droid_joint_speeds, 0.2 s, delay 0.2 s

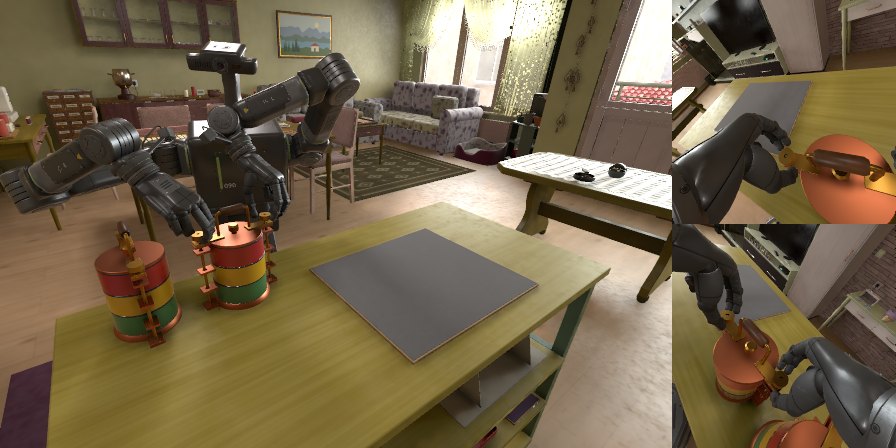R joints 101 47 -65 100 100 -77 12, 508 -131 186, -16 14 -98, 69 73 -1, 33, tips 15 22 124, 24 71 125, 7 71 125, -10 41 64, -22 40 57. L joints 146 7 -109 106 102 -95 151, 449 17 186, 18 -11 -98, -52 -86 0, 34, tips 15 -22 124, 23 -71 126, 7 -71 125, -10 -40 64, -22 -39 58. Torso joints 169. Base. Camera 1186 -70 508, -85 30 -43, 33 94 1

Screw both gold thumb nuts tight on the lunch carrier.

[-0.01, -0.19, 0.05, -0.32, 0.20, -0.30, -0.61, 0.65, 0.000, 0.000, 0.000, 0.000, 0.000, 0.000, 0.000, 0.000, 0.000, 0.000, 0.000, 0.000, 0.000, 0.000, 0.000, -0.15, -0.10, 0.05, -0.28, 0.17, -0.29, 0.42, 0.65, 0.000, 0.000, 0.000, 0.000, 0.000, 0.000, 0.000, 0.000, 0.000, 0.000, 0.000, 0.000, 0.000, 0.000, 0.000, 0.000, 0.000, 0.000, 0.00]
